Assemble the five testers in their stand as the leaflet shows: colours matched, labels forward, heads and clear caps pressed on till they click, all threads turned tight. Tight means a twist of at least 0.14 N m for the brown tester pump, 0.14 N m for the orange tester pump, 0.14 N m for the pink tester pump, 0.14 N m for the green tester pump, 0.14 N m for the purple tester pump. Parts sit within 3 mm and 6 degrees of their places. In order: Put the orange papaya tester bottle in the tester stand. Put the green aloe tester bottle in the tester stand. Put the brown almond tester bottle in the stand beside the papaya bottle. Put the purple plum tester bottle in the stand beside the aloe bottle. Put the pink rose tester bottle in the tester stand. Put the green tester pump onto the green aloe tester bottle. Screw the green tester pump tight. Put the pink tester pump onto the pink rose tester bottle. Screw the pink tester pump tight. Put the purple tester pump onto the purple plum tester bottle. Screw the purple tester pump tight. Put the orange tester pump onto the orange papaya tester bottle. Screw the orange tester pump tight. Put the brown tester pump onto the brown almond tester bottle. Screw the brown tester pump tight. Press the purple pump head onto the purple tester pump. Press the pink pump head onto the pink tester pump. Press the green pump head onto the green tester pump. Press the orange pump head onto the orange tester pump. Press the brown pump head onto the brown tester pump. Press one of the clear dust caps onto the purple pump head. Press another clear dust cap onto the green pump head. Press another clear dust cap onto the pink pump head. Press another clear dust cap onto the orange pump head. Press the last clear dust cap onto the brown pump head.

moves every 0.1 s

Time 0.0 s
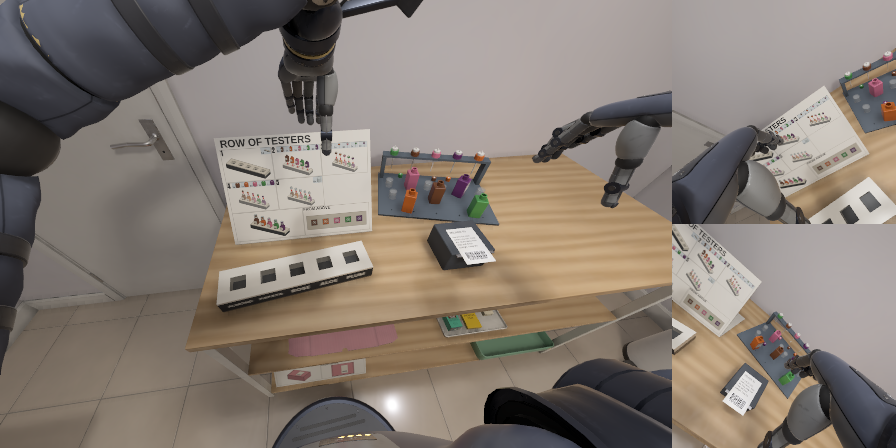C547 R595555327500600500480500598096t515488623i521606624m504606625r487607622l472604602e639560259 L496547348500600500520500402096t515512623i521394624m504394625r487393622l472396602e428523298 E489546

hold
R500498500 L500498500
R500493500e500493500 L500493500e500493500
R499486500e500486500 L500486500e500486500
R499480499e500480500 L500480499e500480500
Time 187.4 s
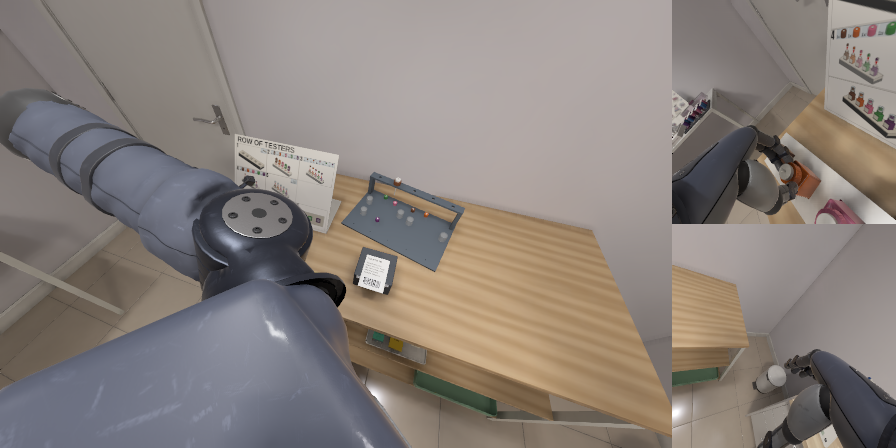C551 R620553170500600500589500546096t515488623i521606624m504606625r487607622l472604602e567558109 L408656376499600500585501447020t515471624i524435625m506437625r490458556l478459551e409542322 E563551

Lt502478492i498512496m499511495r500499500
L500500501t500492498i499504499m500504499r500499500
Lt500501500i500499500m500499500r500501500
L500500500500497499500t500502500i500498500m500498500r500501500
L500500500500484499500t500502500i500496500m500497500
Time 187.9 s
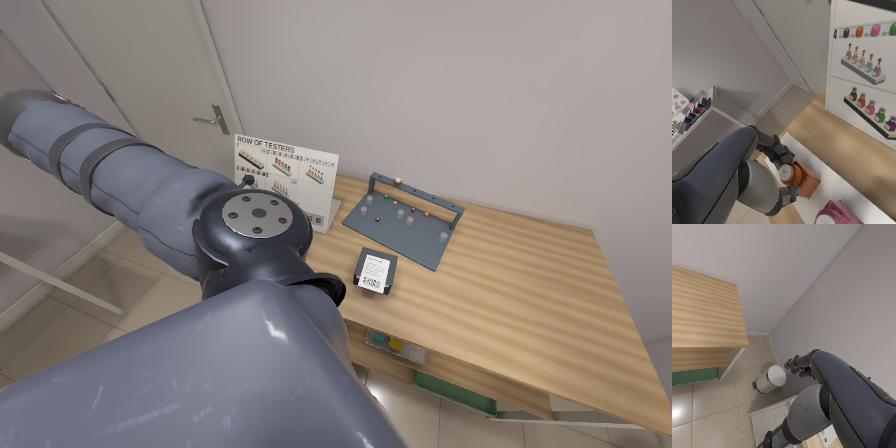C551 R620553170500600500589500546096t515488623i521606624m504606625r487607622l472604602e567558109 L408656376500600500587500451025t515474624i524434625m506435626r490458556l478459551e409542322 E563551

L500500500500469500500t500503500i500496500m500496500
L501500501500456500500t500506500i500493500m500492500r500500503l500500503e508515517
L501500501500447500500t500505500i500496500r500501503l500501503
L500500501500443500500t500503500r500501507l501502506e510524519
L500500500500443500500l501501503
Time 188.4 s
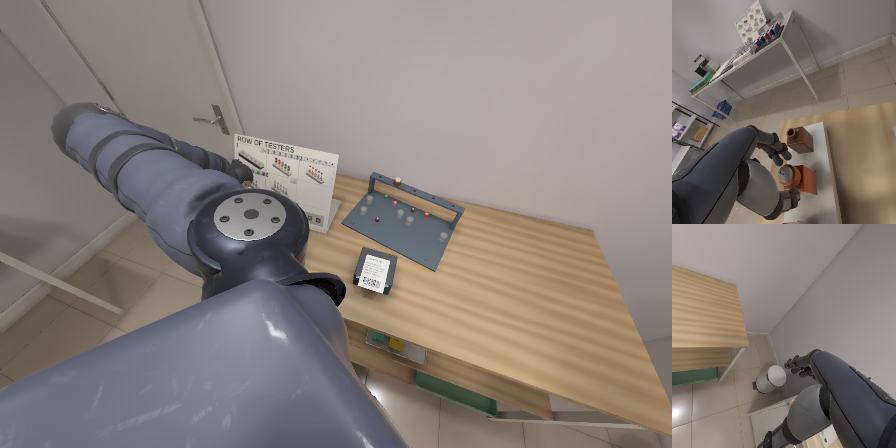C551 R620553170500600500589500546096t515488623i521606624m504606625r487607622l472604602e566558109 L408656376500600501593500535037t515479624i524427625m506427626r490459561l478460555e413550331 E563551

L500500500500443500500i499500500e511522517
L500500500499443500500r500500502l500500502
L500499500499442499500r500500502e510524512
L500499501500443500500r500500502
L500500500500444500500r500500502l500500502e505524503
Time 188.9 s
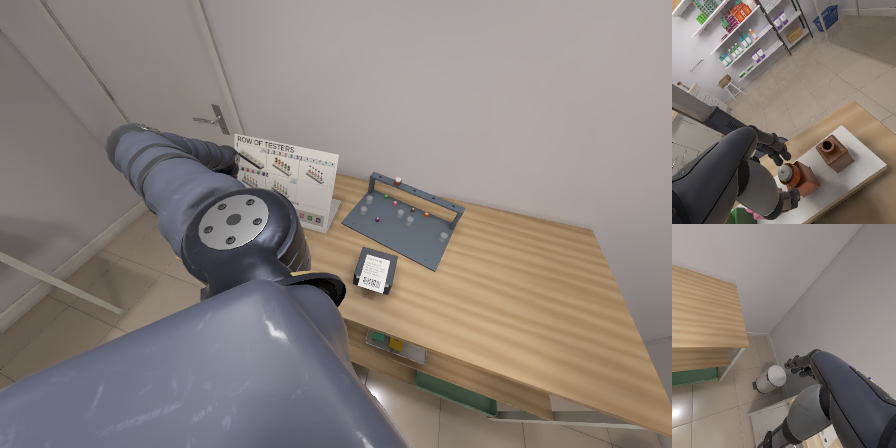C551 R620553170500600500589500546096t515488623i521606624m504606625r487607622l472604602e567558109 L408656376499600500515500599038t515480624i523427625m506427626r490459565l478461558e419561338 E563551

L499500500500444500500
L499500499500443499500l501500501
L499500499501443500500e490523483
L500501499500444500500
L499501498500444500500
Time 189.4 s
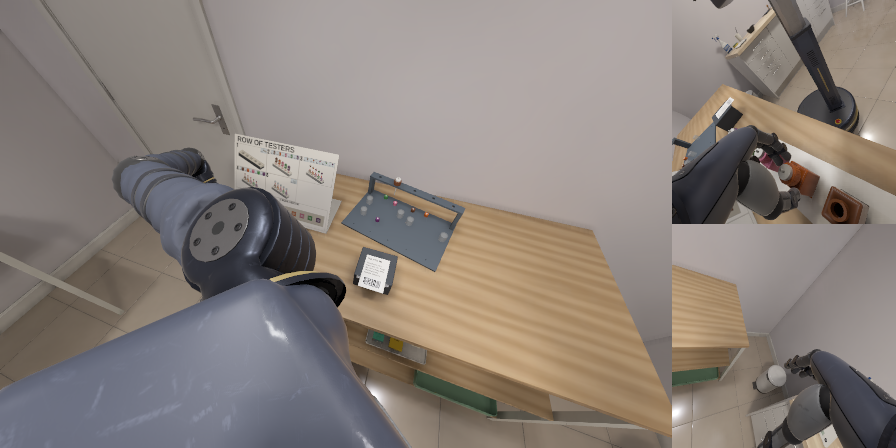C551 R620553170500600500589500546096t515488623i521606624m504606625r487607622l472604602e567558109 L408656376500600500429500570038t515480624i523427625m506427626r490459566l479461559e416573332 E563551

L499500499501444500500
L499499499501443500500
L500499500501443500500
L500499500501444500500
L500499500501447500500
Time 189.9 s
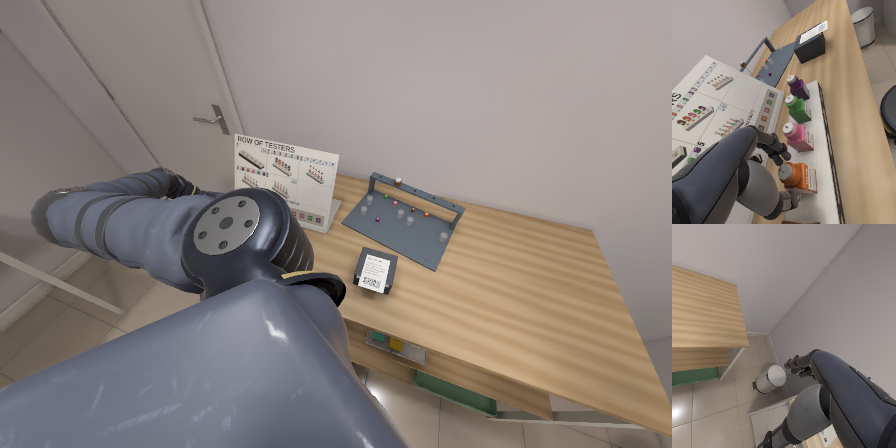C551 R620553170500600500589500546096t515488623i521606624m504606625r487607622l472604602e567558109 L408656376500600499406499465038t515480624i523427625m506427626r490459566l479460559e404571309 E563551

L500499500501453500500
L500499500501471500500
hold
hold
hold
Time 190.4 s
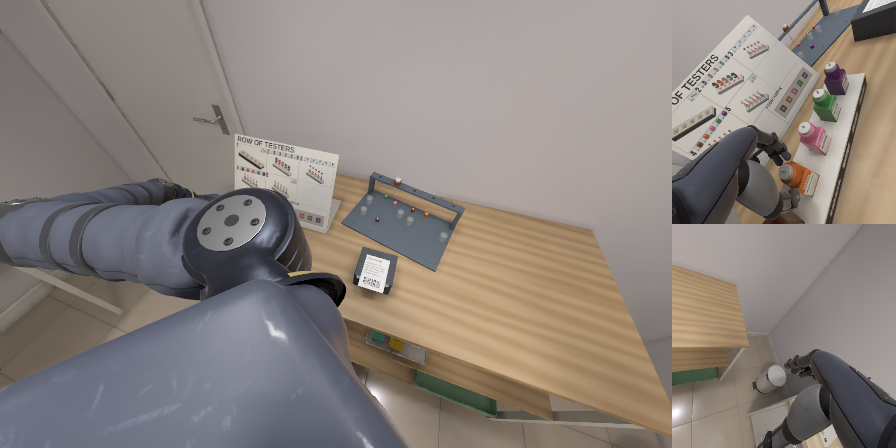C551 R620553170500600500589500546096t515488623i521606624m504606625r487607622l472604602e567558109 L408656376500600500424500435038t515480624i523427625m506427626r490459566l479460559e401566298 E563551

L501500500501500500500
hold
Lt500495500i500504500m500506499
hold
Li500504500m500505500
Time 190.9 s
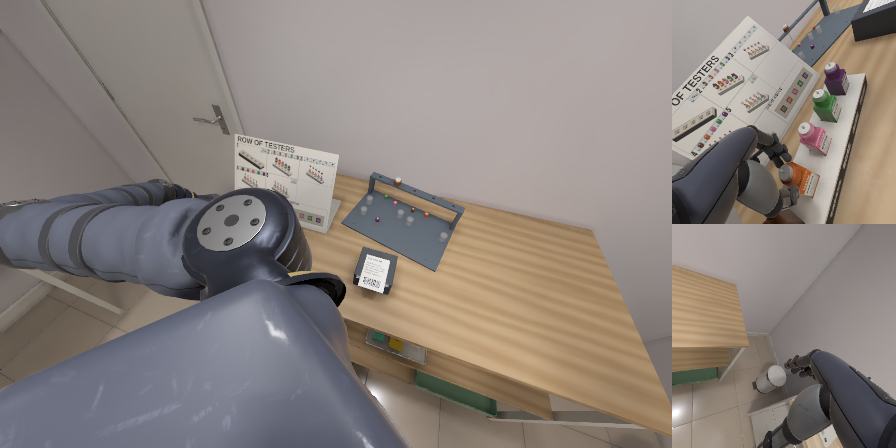C551 R620553170500600500589500546096t515488623i521606624m504606625r487607622l472604602e567558109 L408656376500600501424500435029t515476624i523431625m506432625r490459566l479460559e400566298 E563551

Lt500496500i500504500m500504500
Lt500497500i500504500m500504500
Lt500497500i500504500m500505500
Lt500501500i500505500m500505500
Lt501494499i500502499m500502499
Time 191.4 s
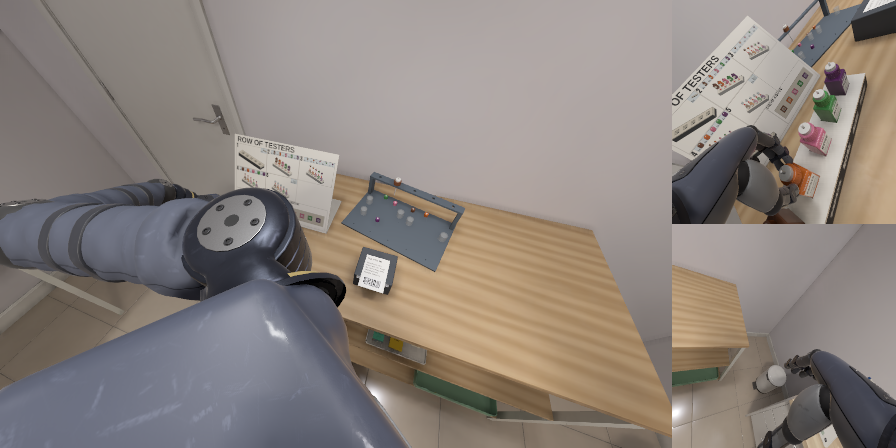C551 R620553170500600500589500546096t515488623i521606624m504606625r487607622l472604602e567558109 L408656376500600501424500435024t515475625i524436626m506437626r490459566l479460559e400566298 E563551

Lt502481495i499507498m500506497r500500497l500500498
Lt503469489i498511496m499510495
L499500500500508500500t503470488i498514495m499513494r500500497l501500497
L500501500500521500500t503471489i498516495m499515494r500500497
L500502501500535501500l501499498
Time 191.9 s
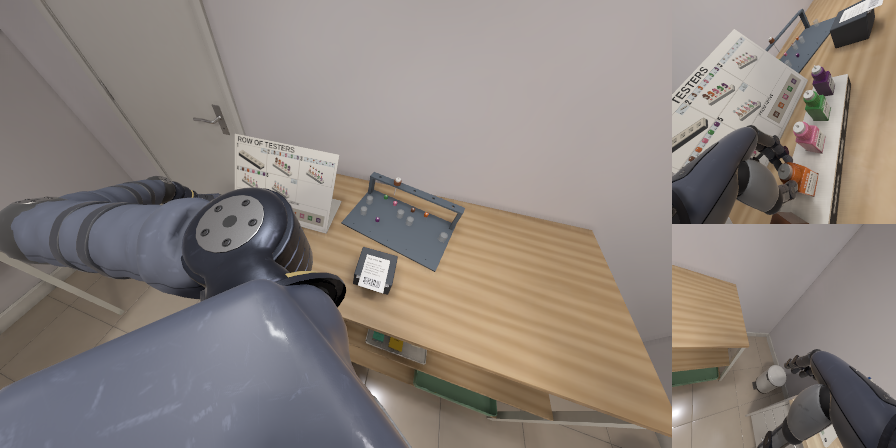C551 R620553170500600500589500546096t515488623i521606624m504606625r487607622l472604602e567558109 L408656376500600501416501446020t515470624i524435625m505436625r490460563l479460556e401568300 E563551

L500502501499546501500r500500497l500500498
L500502501499552500500r500500497l500500498
L500502500499554500500
L500501500499554501500r500499497l500499498
L500501500499554501500e526509538
